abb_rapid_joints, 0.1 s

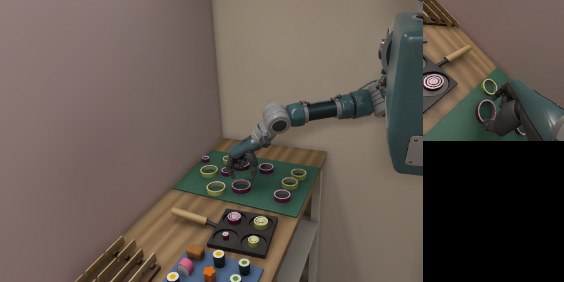R joints 0 54 -20 110 33 -52 26, 477 -280 67, 2 -1 -100, 99 12 2, 28, tips 15 17 125, 15 77 126, 6 44 74, -10 40 66, -21 39 60. Torso joints 797. Base. Camera 149 622 660, 38 -82 -43, -92 -38 -9
MoveAbsJ [0.2,53.7,-19.6,109.7,33.0,-52.2,26.1], vmax, fine, tool0;
g_MoveTo 28.4;
Set_thumb [14.7,16.9,124.6];
Set_index [15.3,76.9,125.8];
Set_middle [6.0,43.6,73.9];
Set_ring [-10.0,40.1,66.1];
Set_little [-21.2,39.0,59.7];
Set_torso [797.2];
Set_base [0.0,0.0,0.0];

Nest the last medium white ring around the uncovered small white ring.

MoveAbsJ [5.7,56.9,-21.7,100.4,45.1,-46.1,14.9], vmax, fine, tool0;
g_MoveTo 28.7;
Set_thumb [14.9,16.9,124.6];
Set_index [15.3,76.6,125.8];
Set_middle [6.0,43.7,74.1];
Set_little [-20.9,39.0,59.8];
Set_base [0.0,-0.1,0.0];
